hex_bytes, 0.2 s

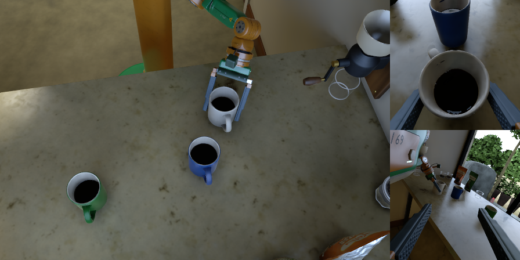R -426 694 721, 83 13 -55, -51 -25 -82, 80. L 100 896 476, -24 71 -67, -94 0 34, 80. Camera 942, 3 91 42, 100 -3 0

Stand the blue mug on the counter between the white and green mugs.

800800800800800800000800800800800800800000
